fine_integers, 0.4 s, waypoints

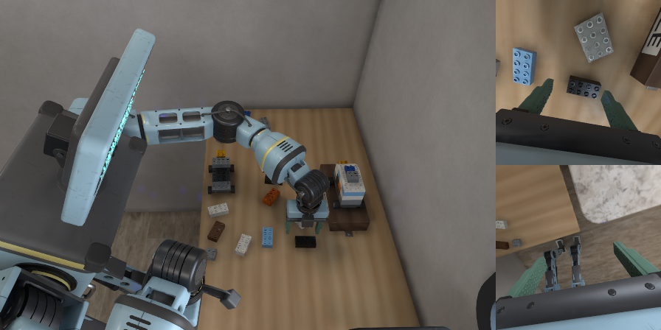R 377 -211 295, 0 0 -100, 0 -100 0, 110. L 631 155 61, -1 -1 -100, 100 6 -1, 79. Base. Camera 502 -498 1066, -4 67 -74, 100 6 0
37736,-21109,29456,31411,-6,7,11000,63099,15495,6134,-21514,-22835,208,7950,0,0,0

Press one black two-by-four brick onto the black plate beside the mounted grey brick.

37714,-21060,29522,31418,-4,5,11000,64485,14400,5217,-21557,-22886,121,7950,-29,36,3
